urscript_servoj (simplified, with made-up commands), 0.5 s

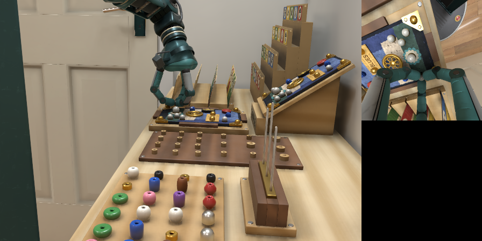R joints -35 -6 82 -35 -96 -60, 291 70 22, 0 0 -100, -13 99 0, 8, tips 0 -12 136, 10 6 136, -11 6 136. Torso joints 827. Base. Camera -110 -777 248, 42 86 -27, 90 -44 2
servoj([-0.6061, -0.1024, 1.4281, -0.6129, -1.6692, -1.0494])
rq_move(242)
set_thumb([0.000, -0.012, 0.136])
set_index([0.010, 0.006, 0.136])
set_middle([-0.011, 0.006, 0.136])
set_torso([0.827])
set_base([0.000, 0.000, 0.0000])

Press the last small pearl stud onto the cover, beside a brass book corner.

servoj([-0.6052, -0.0897, 1.3726, -0.6112, -1.6335, -1.0247])
rq_move(255)
set_thumb([0.000, -0.011, 0.135])
set_index([0.006, 0.004, 0.134])
set_middle([-0.007, 0.004, 0.134])
set_base([0.000, 0.000, -0.0001])
